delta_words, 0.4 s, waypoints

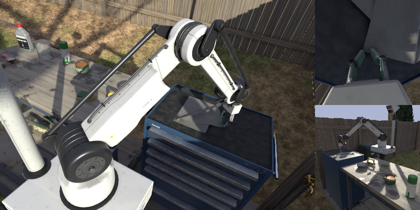R 461 690 779, 0 100 0, -36 0 93, 19. Base. Camera 1669, 7 61 79, 99 -11 0

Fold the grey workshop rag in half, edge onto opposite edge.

R down 13 ccw 1
